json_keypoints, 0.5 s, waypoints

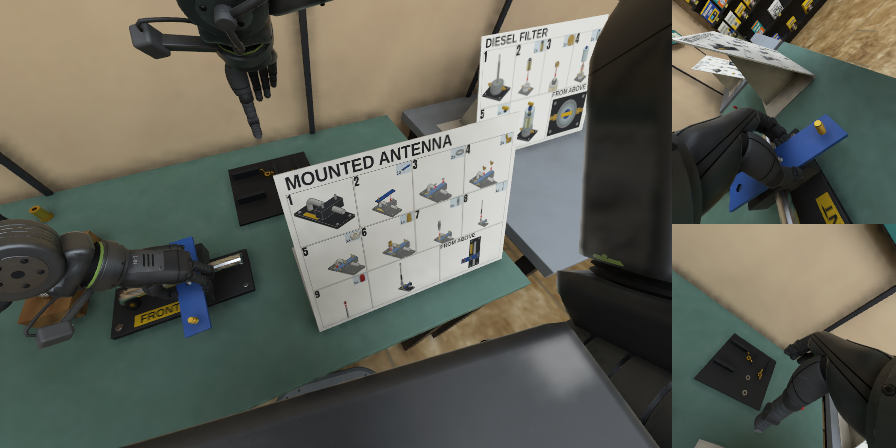R 507 16 286, 0 0 -100, 100 0 0, 81, tips 13 -10 103, 18 89 104, 3 90 105, -11 90 102, -24 88 86. L 338 185 88, 5 1 -100, -15 99 0, 35, tips 13 -15 105, 19 -62 105, 5 -62 105, -9 -36 47, -18 -35 43. Base. Head -14 55. Camera 124 -16 511, 56 -14 -82, -24 -97 0
{"right": {"points": [507.1, 16.1, 406.3, 456.5, 15.9, 286.4, 557.1, 15.9, 286.2], "thumb": [12.5, -10.3, 103.3], "index": [17.8, 89.0, 104.3], "middle": [3.3, 89.6, 105.3], "ring": [-10.6, 89.9, 102.2], "little": [-23.7, 87.8, 85.8]}, "left": {"points": [333.0, 183.4, 207.8, 334.4, 211.6, 88.1, 342.5, 157.6, 87.8], "thumb": [12.6, -14.8, 104.6], "index": [18.9, -62.1, 105.4], "middle": [4.9, -61.9, 105.0], "ring": [-8.9, -35.7, 46.8], "little": [-18.4, -34.9, 43.1]}, "base": [0.0, 0.0, 0.000], "head": [-0.243, 0.958]}

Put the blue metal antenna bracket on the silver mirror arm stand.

{"right": {"points": [506.5, 16.1, 406.5, 456.1, 16.0, 286.6, 556.7, 16.0, 286.4]}, "left": {"points": [334.2, 183.2, 204.7, 335.9, 204.0, 84.9, 341.8, 164.6, 84.7], "thumb": [15.0, -38.5, 98.5], "index": [18.9, -49.7, 102.4], "middle": [4.4, -50.8, 102.1], "ring": [-9.0, -35.9, 46.4], "little": [-18.0, -34.9, 43.3]}}
